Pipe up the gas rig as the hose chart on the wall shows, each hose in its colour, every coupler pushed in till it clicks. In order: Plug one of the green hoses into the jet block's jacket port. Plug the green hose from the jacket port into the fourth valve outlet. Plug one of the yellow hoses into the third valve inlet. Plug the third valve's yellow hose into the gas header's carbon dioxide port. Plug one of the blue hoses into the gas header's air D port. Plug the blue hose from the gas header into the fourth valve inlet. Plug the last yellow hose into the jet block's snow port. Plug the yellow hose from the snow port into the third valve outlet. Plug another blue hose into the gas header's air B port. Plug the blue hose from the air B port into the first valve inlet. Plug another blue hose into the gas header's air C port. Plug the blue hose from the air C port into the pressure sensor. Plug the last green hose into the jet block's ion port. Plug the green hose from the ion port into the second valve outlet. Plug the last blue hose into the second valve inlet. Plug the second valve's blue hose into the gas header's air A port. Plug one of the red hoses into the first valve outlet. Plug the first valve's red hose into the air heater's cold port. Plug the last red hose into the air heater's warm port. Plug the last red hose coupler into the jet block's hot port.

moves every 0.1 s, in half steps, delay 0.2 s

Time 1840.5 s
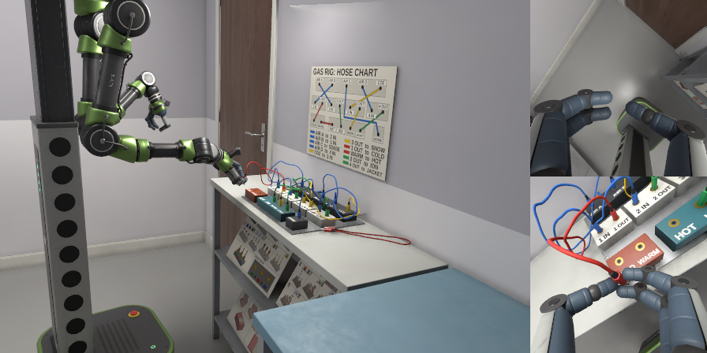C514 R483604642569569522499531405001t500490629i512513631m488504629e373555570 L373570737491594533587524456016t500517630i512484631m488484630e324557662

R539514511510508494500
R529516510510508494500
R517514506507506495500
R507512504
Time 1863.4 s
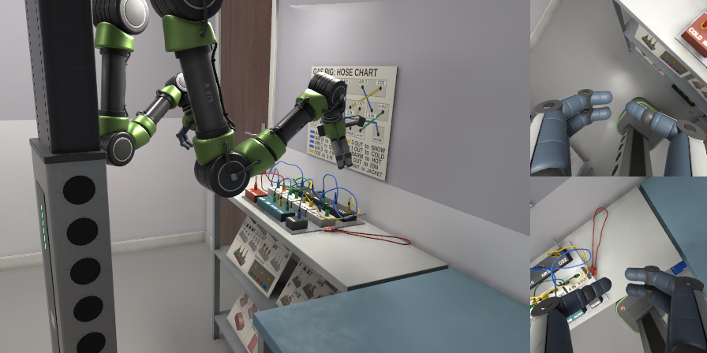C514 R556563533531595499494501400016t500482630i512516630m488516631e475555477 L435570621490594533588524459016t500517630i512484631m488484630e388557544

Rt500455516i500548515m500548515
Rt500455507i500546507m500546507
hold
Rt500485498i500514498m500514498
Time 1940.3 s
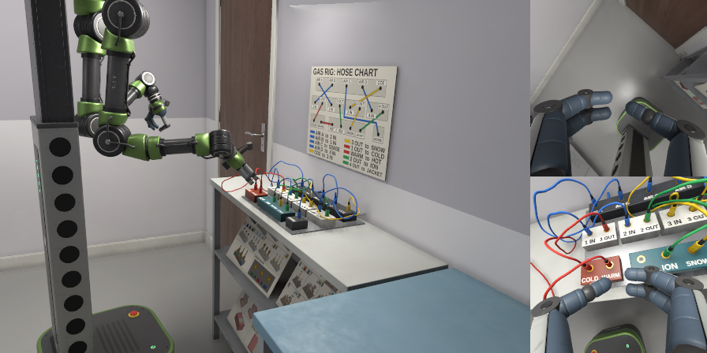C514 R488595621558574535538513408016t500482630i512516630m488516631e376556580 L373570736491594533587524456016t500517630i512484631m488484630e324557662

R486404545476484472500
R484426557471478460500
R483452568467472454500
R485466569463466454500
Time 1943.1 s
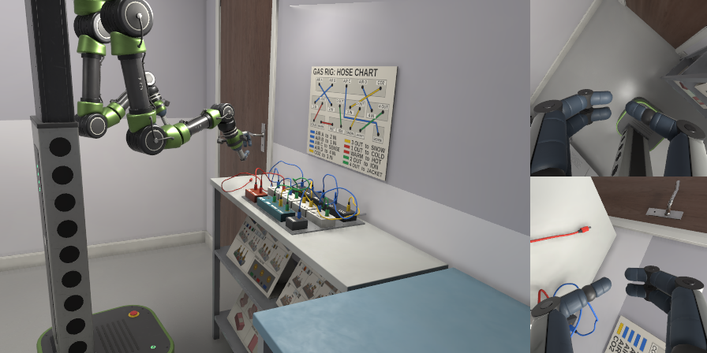C514 R482581688543548577493417555016t500482630i512516630m488516631e401557591 L373570737491594533587524456016t500517630i512484631m488484630e324557661

R508556558465448471500
R509558556465446471500
R508562556465446471500
R509566554465448471500
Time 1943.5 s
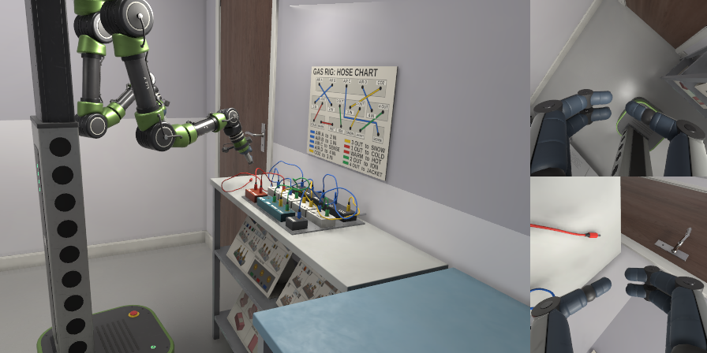C514 R484590698528557577462432563016t500482630i512516630m488516631e407555599 L373570737491594533587524456016t500517630i512484631m488484630e324557661

R508574551464448470500
R508578547465450471500
R504576536470456476500
R503568521478466482500
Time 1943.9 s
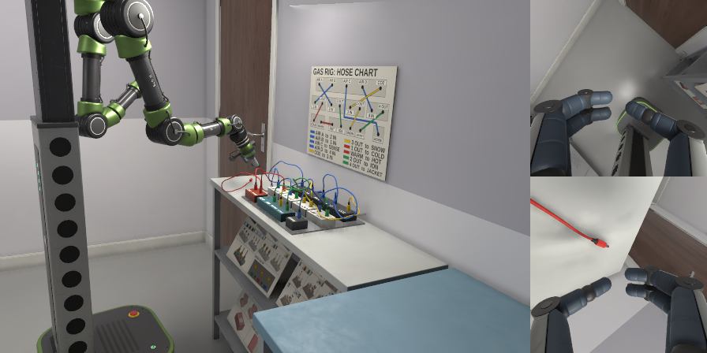C514 R485603708514570570431456557016t500482630i512516630m488516631e414550611 L373570737491594533587524456016t500517630i512484631m488484630e324557661

R500546509486480488500
hold
R498506499
hold
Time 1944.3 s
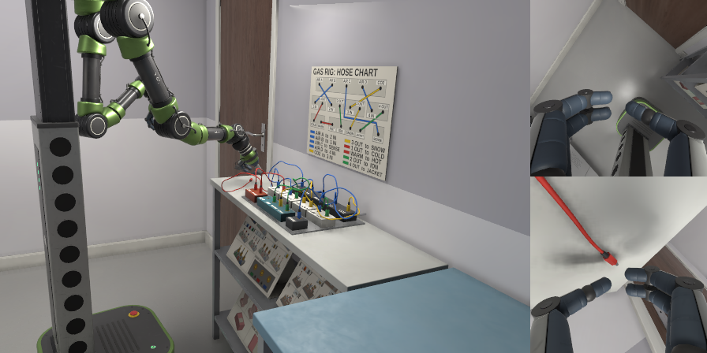C514 R486614712509577563418470548016t500482630i512516630m488516631e417547616 L373570737491594533587524456016t500517630i512484631m488484630e324557661

hold
hold
R498508499
R498516499
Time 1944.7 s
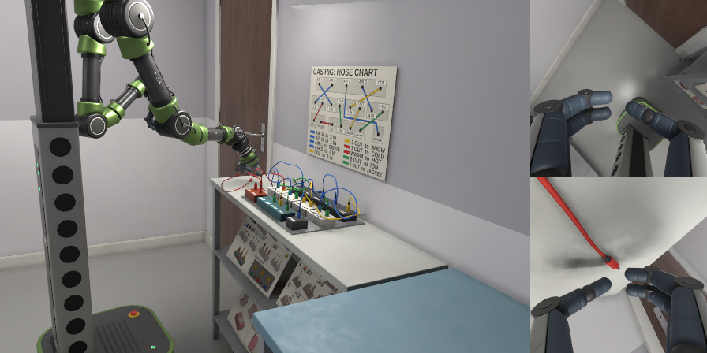C514 R486615712509578562417471547016t500482630i512516630m488516631e417547617 L373570737491594533587524456016t500517630i512484631m488484630e324557661

R498524499
R498526499500498500500
R501522498
R501518498
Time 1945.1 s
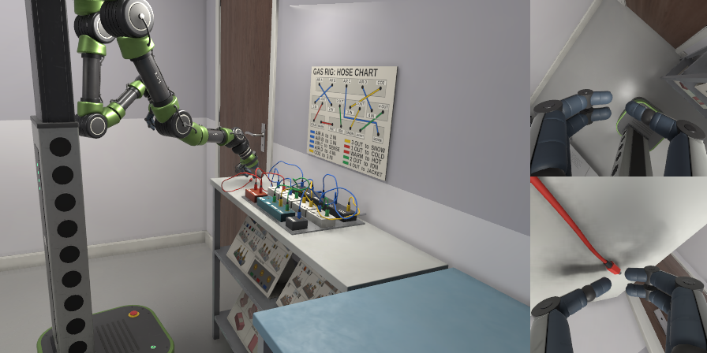C514 R486617712509578562417471548016t500482630i512516630m488516631e418546617 L373570737491594533587524456016t500517630i512484631m488484630e324557661

hold
hold
hold
Rt500500499
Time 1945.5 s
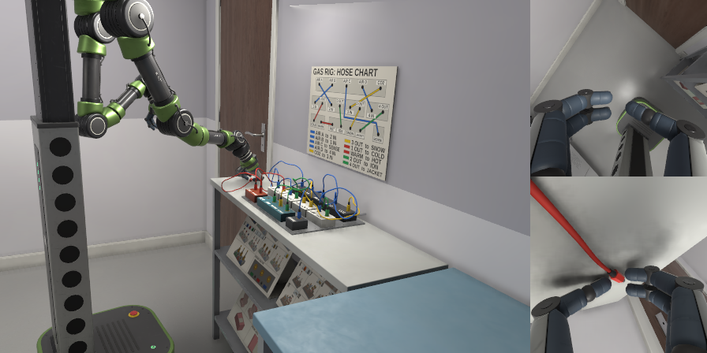C514 R486620712508578562416471547016t500483630i512516630m488516631e418546618 L373570737491594533587524456016t500517630i512484631m488484630e324557661

hold
Rt500501499
hold
hold
R499498497t500500501
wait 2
R500502496501500503500t500505500i500495500m500495500
R502504496502500505500
R502506496501500507500t500505500m500495500
R503506499501500507500t500505500i500495500m500495500
R501504498502500505500t500499500i500501500m500495500
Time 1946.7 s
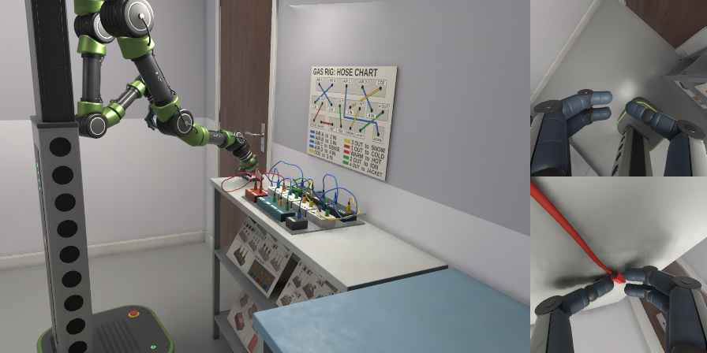C514 R486621712507578563417470547007t500488629i512512630m488512631e419545619 L373570737491594533587524456016t500517630i512484631m488484630e324557661

R501504498m500494500
Rt500500501i500499500m500499499
Rt500502500i500498500m500499499
Ri500497499m500500499
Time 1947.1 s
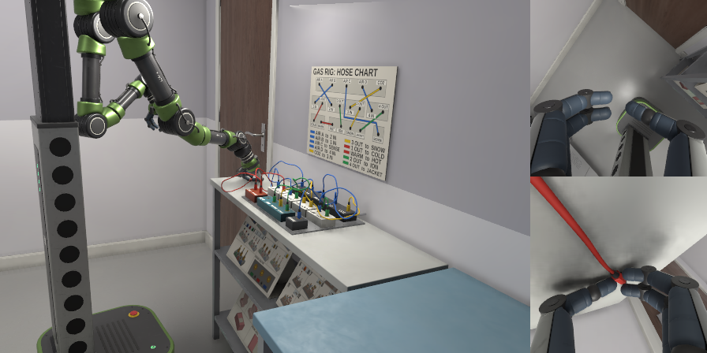C514 R486621712505577563418467546005t500489629i512513630m488509632e420545619 L373570737491594533587524456016t500517630i512484631m488484630e324557661

hold
hold
hold
hold
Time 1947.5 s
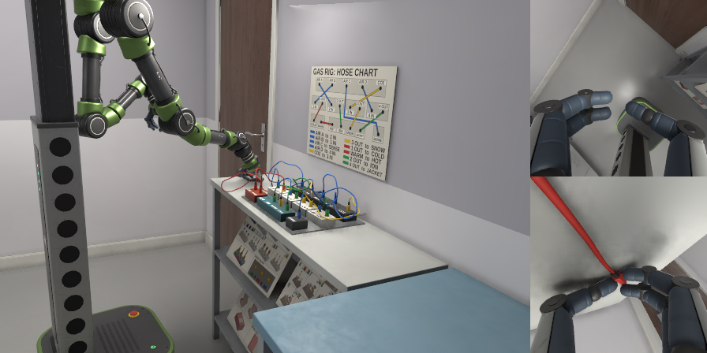C514 R486621712505577563418467546004t500490629i512513631m488509631e420545619 L373570737491594533587524456016t500517630i512484631m488484630e324557661

Rt500504498i500495498m500497498
Rt500507496i500492497m500495497
Rt500509494i500490495m500493495
hold
Rt500507496i500489495m500495497
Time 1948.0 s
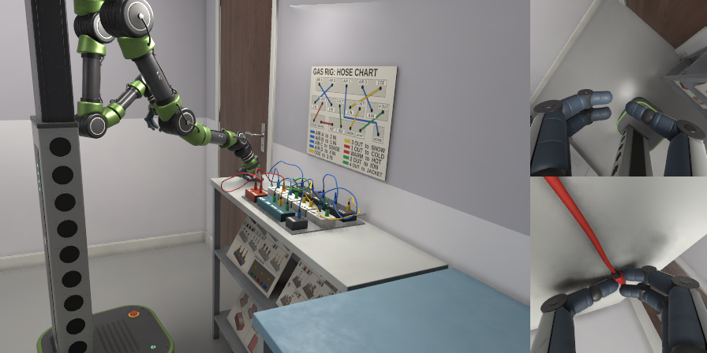C514 R486621712505577563418467546000t500492627i512513630m488507630e420545619 L373570737491594533587524456016t500517630i512484631m488484630e324557661

Rt500506497m500498499
R497494496t500505498m500498499
R497486496
R499476497
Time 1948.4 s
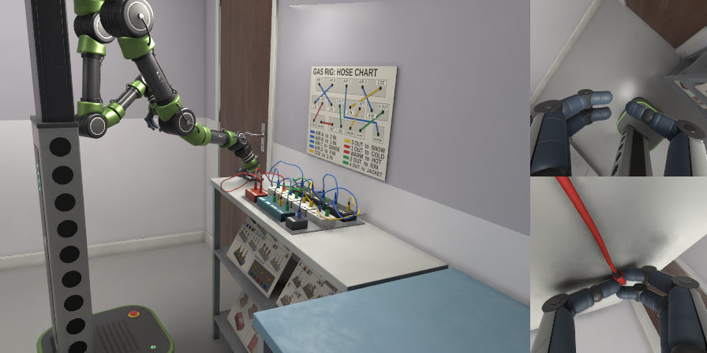C514 R486621712505577563418467546000t500493627i512513631m488503627e420545619 L373570737491594533587524456016t500517630i512484631m488484630e324557661

R500470500500500500500t500503499i500491495m500500501
R499470497t500500501i500493496m500502501
R499476497
R499482497t500501500
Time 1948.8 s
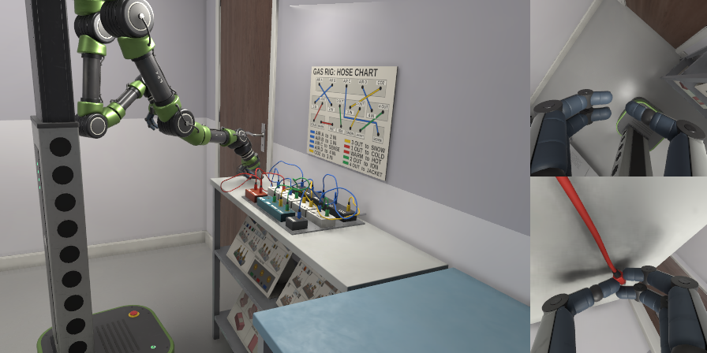C514 R486617712505578563418467547000t500492628i512513631m488503628e419546618 L373570737491594533587524456016t500517630i512484631m488484630e324557661

hold
hold
hold
hold
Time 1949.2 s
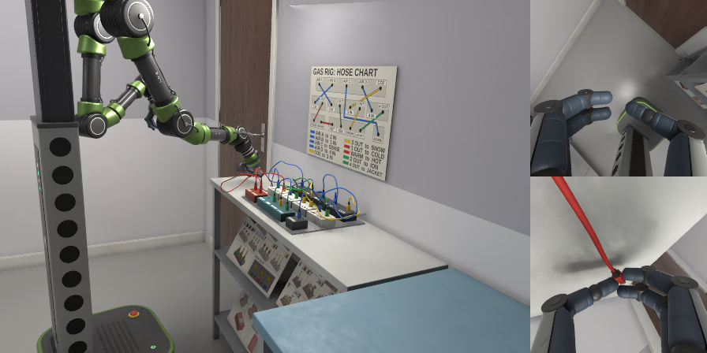C514 R486615712504578563418467547000t500491629i512513631m488505628e419546617 L373570737491594533587524456016t500517630i512484631m488484630e324557661

R481498497501496498500
R462500496501492498500
R435500496500486496500
R414500497501482494500
R399502496500476491500
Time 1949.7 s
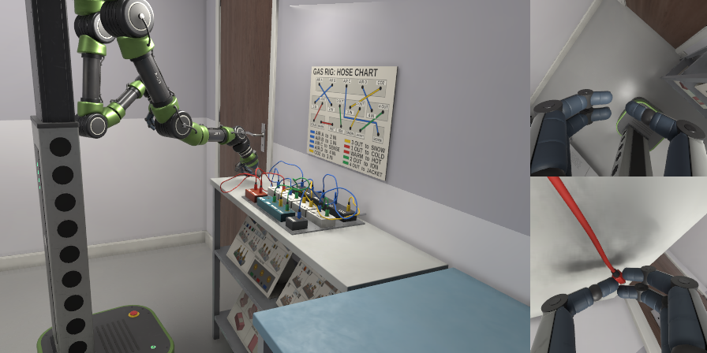C514 R483615712503577563417467544001t500491629i512513631m488505628e418547616 L373570737491594533587524456016t500517630i512484631m488484630e324557661

R395504494500474491500
R394504493501470489500
R395506494501468489500
R398508493502464487500
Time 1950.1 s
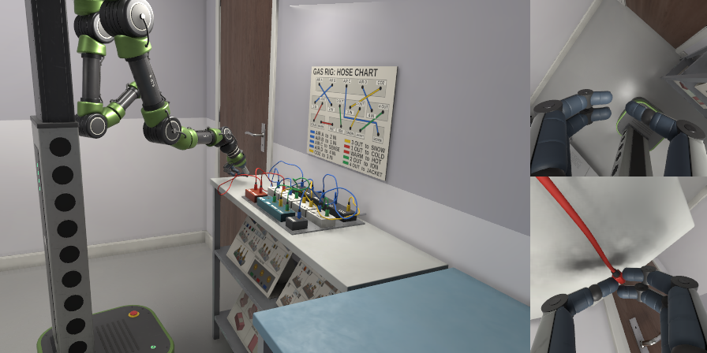C514 R467616711499578563410472533001t500491629i512513631m488505628e409551610 L373570737491594533587524456016t500517630i512484631m488484630e324557661

R406510495502460487500
R420510493502458487500
R436512494502458487500
R457512496502464487500
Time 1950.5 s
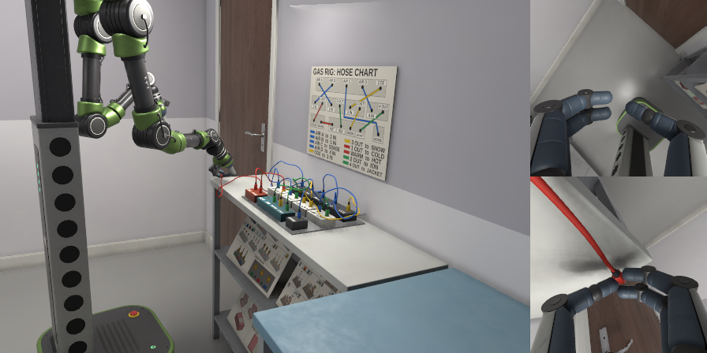C514 R451617710492578562403478514001t500491629i512513631m488505628e402555602 L373570737491594533587524456016t500517630i512484631m488484630e324557661

R473512495501470489500
R487508498501480494500
R495508497
hold
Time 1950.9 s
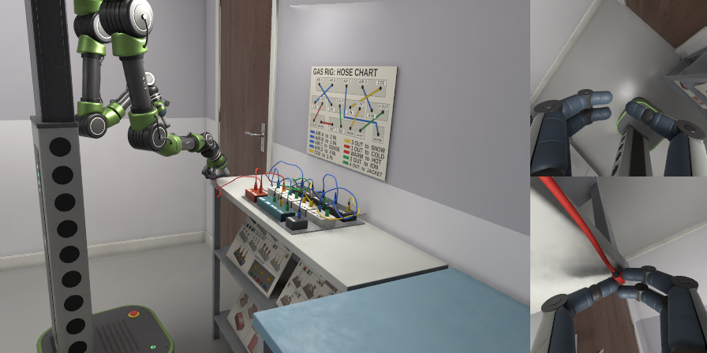C514 R443619710485578560401485494001t500491629i512513631m488505628e400556598 L373570737491594533587524456016t500517630i512484631m488484630e324557661

hold
hold
hold
Rt500501500i500496498
Rt500499500i500499500
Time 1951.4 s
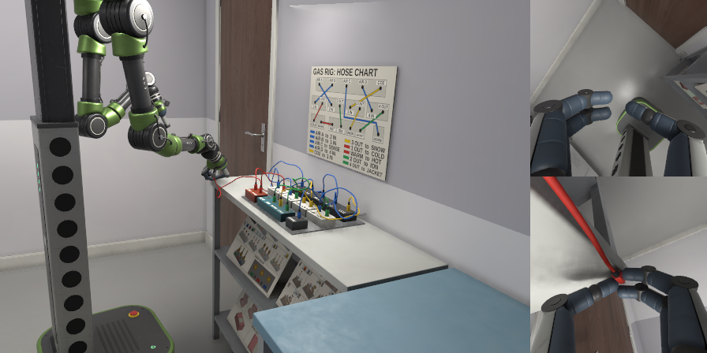C514 R443620710483578560401485491001t500491629i512513631m488505628e400556598 L373570737491594533587524456016t500517630i512484631m488484630e324557661

Rt500498500i500502500m500502500
Rt500497500i500503500m500503500
Rt500496499i500505499m500505500
Rt500497500i500504500
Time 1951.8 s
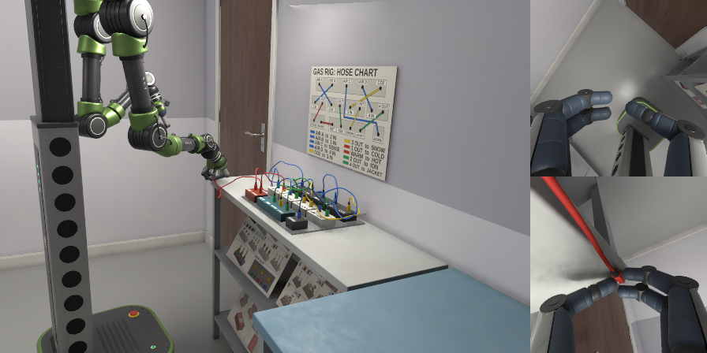C514 R443620710483578560401485491003t500489629i512514631m488505628e400556598 L373570737491594533587524456016t500517630i512484631m488484630e324557661

Rt500497500i500500499m500506501
Ri500498500m500505502
hold
hold
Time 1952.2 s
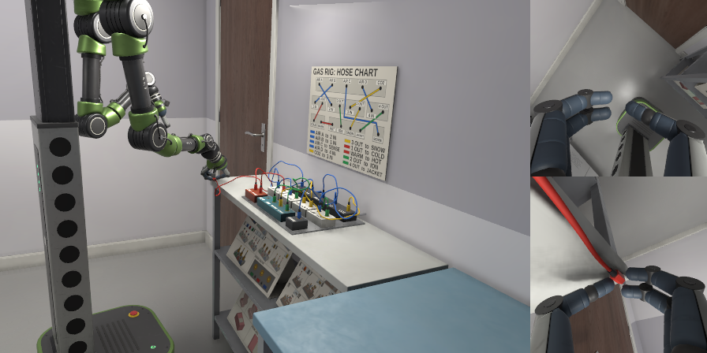C514 R443620710483578560401485491011t500486629i512517631m488511629e400556598 L373570737491594533587524456016t500517630i512484631m488484630e324557661

R498500499i500499500m500501501
R500502500
R500504500
R500506500m500501500
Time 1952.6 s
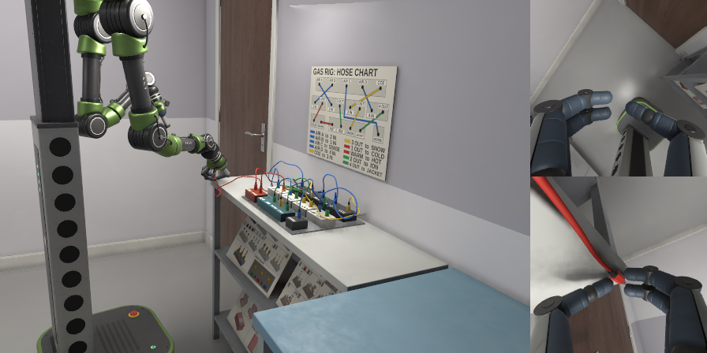C514 R443621710483578560401485491012t500485629i512515631m488514630e400556598 L373570737491594533587524456016t500517630i512484631m488484630e324557661

hold
R498504499t500499501
hold
hold
Rt500502501i500496500m500496500
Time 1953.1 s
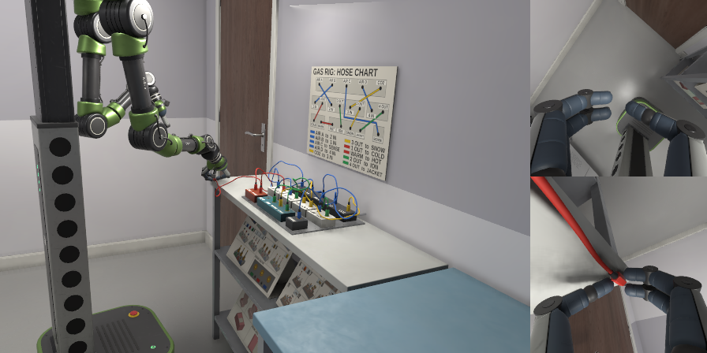C514 R443621710483578560401486491012t500486628i512515631m488515631e400556599 L373570737491594533587524456016t500517630i512484631m488484630e324557661

R499502497500500500500t500504501i500495500m500495500
Ri500495500m500495500
R497502496t500499501i500500499m500495500
Ri500500499m500495500
Rm500495500
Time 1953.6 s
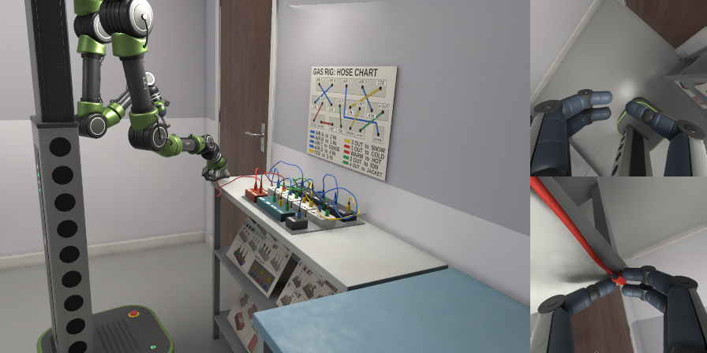C514 R443621710483578560401486491006t500488629i512512631m488510631e400556599 L373570737491594533587524456016t500517630i512484631m488484630e324557661

Rt500501500i500498500m500500499
Rt500503499i500497499m500500499
R499504497
Rt500502499i500498499
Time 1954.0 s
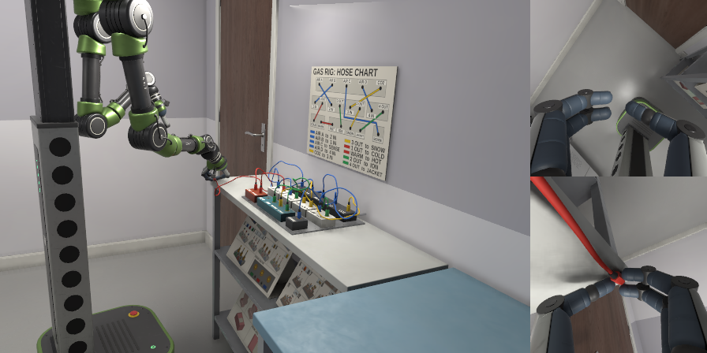C514 R443621710483578560401486491005t500487629i512512631m488508631e400556598 L373570737491594533587524456016t500517630i512484631m488484630e324557661

hold
hold
hold
hold
hold
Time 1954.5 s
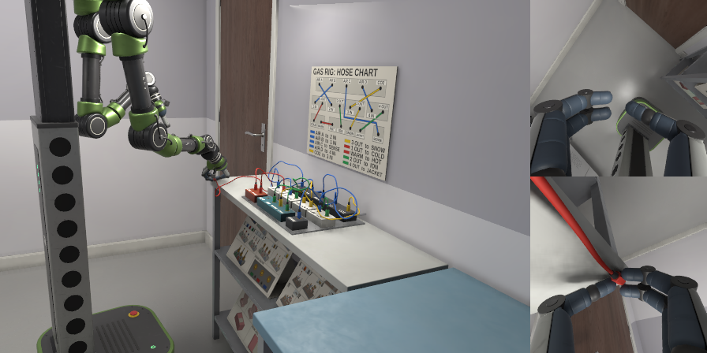C514 R443621710483578560401486491004t500488629i512512631m488508630e400556599 L373570737491594533587524456016t500517630i512484631m488484630e324557661

hold
Rt500503499i500496498m500497499
Rt500507496i500493496m500495497
Rt500510494i500491495m500493496
R499500497
R499492497i500490495m500497500
R501482498t500506497m500498500
R512468504t500503499i500491496m500501501
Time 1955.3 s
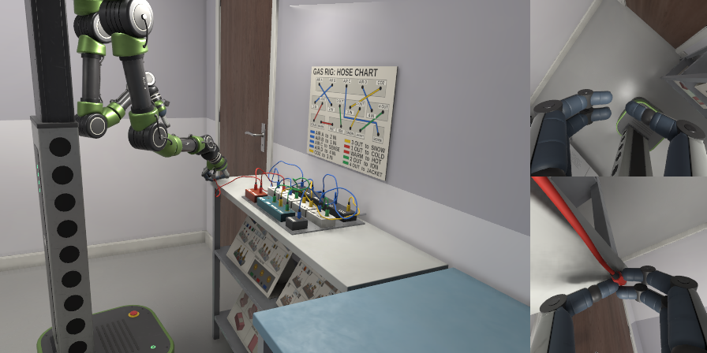C514 R443622710483578560401486491000t500491627i512512630m488503627e400556599 L373570737491594533587524456016t500517630i512484631m488484630e324557661

R524460510t500500501i500493497m500502501
R531460514
R529464513t500502500m500502501
R521476508t500503499i500494497
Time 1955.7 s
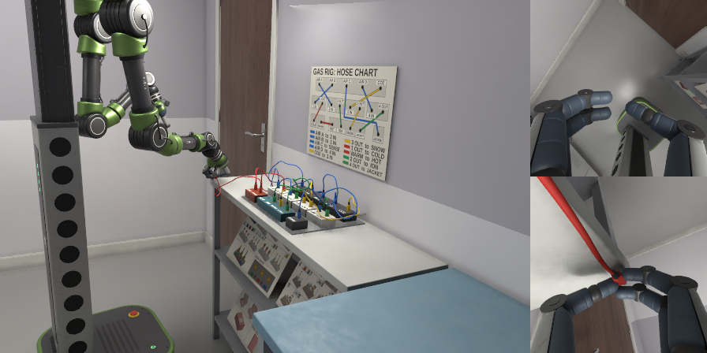C514 R445617711483578560401486491000t500490628i512512631m488503628e401555600 L373570737491594533587524456016t500517630i512484631m488484630e324557661

hold
hold
hold
hold
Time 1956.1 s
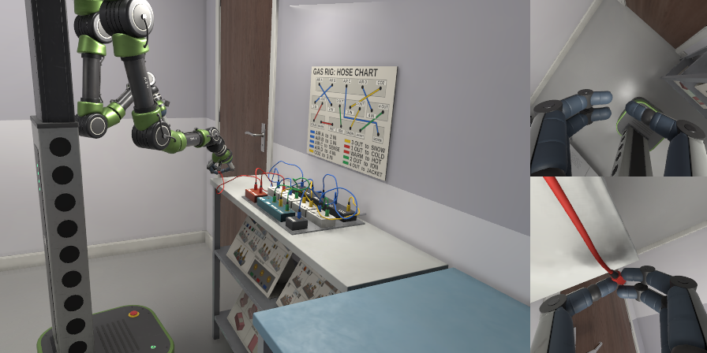C514 R449613713483578560401485491001t500489629i512512631m488504628e402555601 L373570737491594533587524456016t500517630i512484631m488484630e324557661

R501476494502502501500
R505454489503504504500
R512426477505508507500
R520410465508512511500
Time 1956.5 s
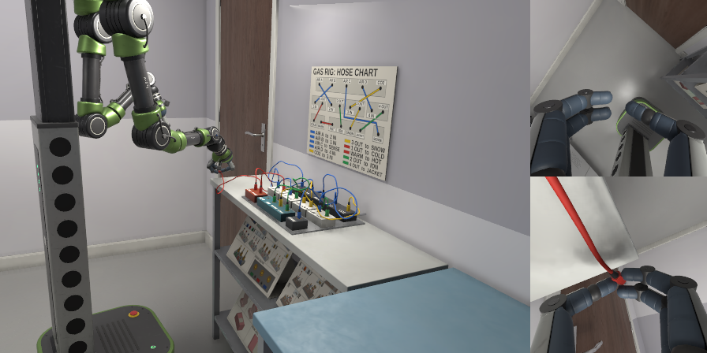C514 R449612712483578560401485492001t500490629i512512631m488505629e402555601 L373570737491594533587524456016t500517630i512484631m488484630e324557661

R527402451510518516500
R533402445513520518500t500504498i500494496
R536404438515524523500t500505497i500493495m500499499
R537408436519528525500i500492495m500498499
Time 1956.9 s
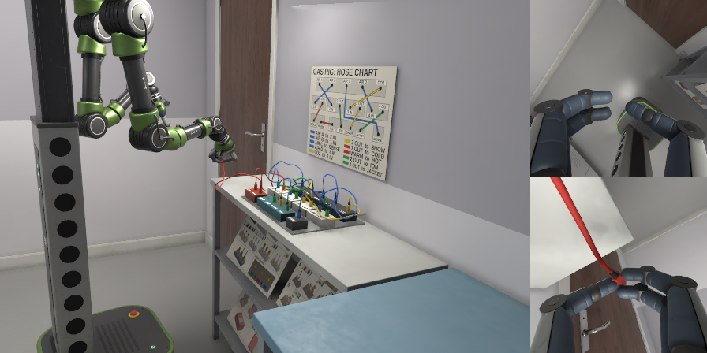C514 R453597707483574565402479499001t500490629i512512631m488505629e401556597 L373570737491594533587524456016t500517630i512484631m488484630e324557661

R537414436522534531500t500506496i500491495m500497499
R535422435525540535500t500507496i500490495m500497499
R533430440527544539500t500508496i500489494m500497499
R529440443529546540500t500507496
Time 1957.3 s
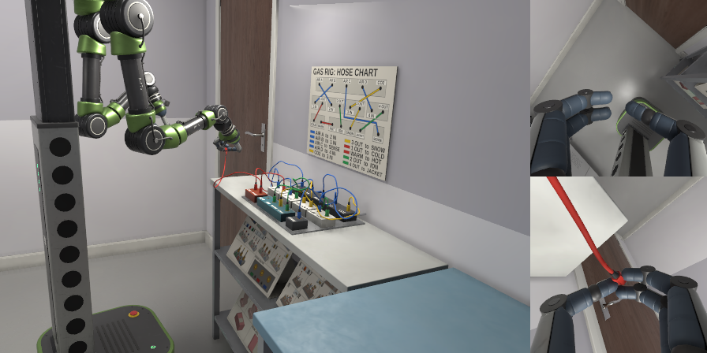C514 R459582697485564575407464511000t500490628i512512631m488503628e399557591 L373570737491594533587524456016t500517630i512484631m488484630e324557661

R524448449529546540500t500506497m500499500
R522456453529546540500t500502499i500491495m500502501
R518460455529546540500t500501500i500492496
R516464459529546540500m500502501
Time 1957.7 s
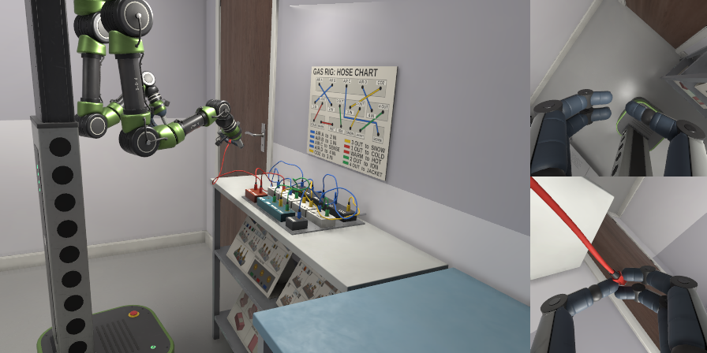C514 R464571688495546589426439527000t500491628i512512631m488502628e395558584 L373570737491594533587524456016t500517630i512484631m488484630e324557661

R516466461529546540500t500503499
R515468463529546540500i500493496
R514470464531546540500
R513470466532546539500
